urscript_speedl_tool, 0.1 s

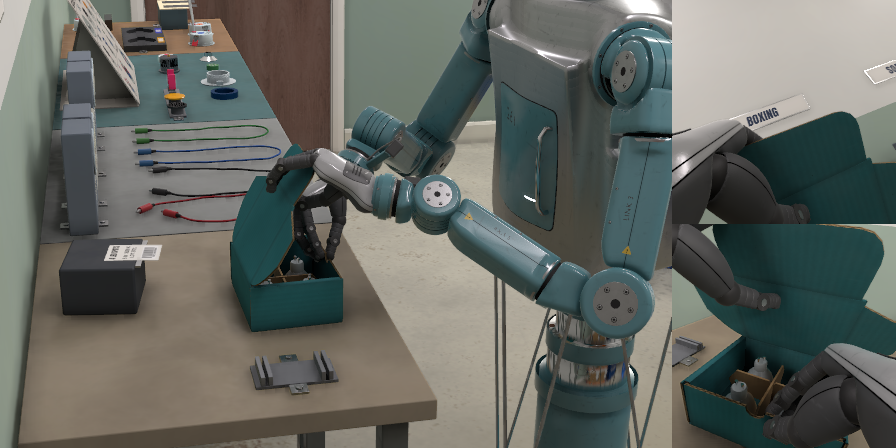R -19 656 1565, 5 84 -55, -98 -7 -21, 0, tips 15 38 125, 21 52 126, 4 53 126. L -73 540 1508, -83 48 29, 53 84 13, 24, tips 16 -28 124, 21 -66 126, 4 -66 125. Base. Camera 724, 0 36 93, 100 0 0

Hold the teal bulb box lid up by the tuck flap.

speedl(in_tool([0.000, 0.000, 0.000, 0.00, 0.00, 0.00]), a=5) # right
rq_move(255) # right
set_thumb([0.010, 0.089, -0.061]) # right
set_index([0.001, -0.056, -0.042]) # right
set_middle([0.000, -0.024, -0.020]) # right
speedl(in_tool([-0.012, -0.054, 0.023, 0.24, 0.03, 0.12]), a=5) # left
rq_move(191) # left
set_thumb([0.000, 0.000, 0.000]) # left
set_index([0.016, -0.001, -0.008]) # left
set_middle([0.000, 0.000, 0.000]) # left
set_base([0.000, 0.000, 0.00])
